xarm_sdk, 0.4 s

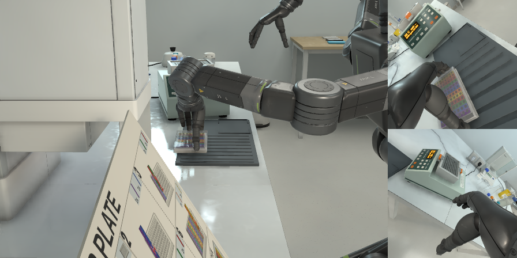R 344 -343 1059, 0 0 -100, 100 0 0, 96, tips 15 -12 123, 21 106 124, 4 106 125, -13 107 122, -28 104 102. L 583 148 876, 0 -2 -100, 2 100 -2, 96, tips 16 24 117, 21 -117 118, 4 -116 119, -12 -116 116, -28 -107 100. Base. Camera 538 1297 1280, 5 -95 -31, -100 -4 -1
right.set_servo_cartesian([344.0, -342.9, 1059.4, -179.9, -0.1, 90.0])
right.set_gripper_position(850)
right.move_thumb(15.0, -12.0, 123.1)
right.move_index(21.1, 105.6, 124.2)
right.move_middle(4.0, 106.3, 125.3)
right.move_ring(-12.5, 106.7, 121.6)
right.move_little(-28.1, 104.4, 102.2)
left.set_servo_cartesian([583.1, 148.4, 876.0, -178.6, -0.1, 179.0])
left.set_gripper_position(850)
left.move_thumb(16.1, 23.5, 116.5)
left.move_index(21.2, -116.8, 118.0)
left.move_middle(4.5, -116.4, 119.2)
left.move_ring(-12.2, -115.9, 116.0)
left.move_little(-28.0, -107.2, 100.4)
base.move(0.0, 0.0, 0.0)

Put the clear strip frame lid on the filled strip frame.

right.set_servo_cartesian([344.2, -343.0, 1059.4, -180.0, -0.1, 90.0])
right.move_thumb(14.9, -12.0, 123.1)
left.set_servo_cartesian([583.0, 148.8, 874.1, -179.0, -0.1, 179.0])
left.move_thumb(14.0, 27.1, 113.7)
left.move_index(21.2, -120.2, 115.2)
left.move_middle(4.5, -120.3, 116.1)
left.move_ring(-12.3, -119.8, 113.3)
left.move_little(-28.3, -111.2, 97.2)
